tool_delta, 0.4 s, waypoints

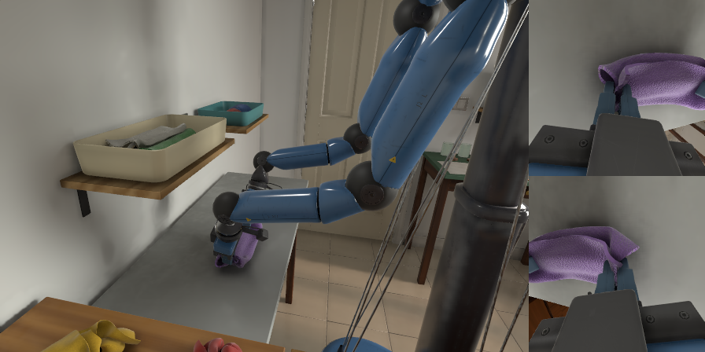R -47 523 917, -24 91 -34, 14 38 91, 8. L -90 524 732, -6 91 41, 27 -38 89, 10. Base. Camera 577, 1 35 94, 100 -2 0

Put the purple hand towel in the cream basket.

R499435356498519493497 L497558354502519507495 B500500500
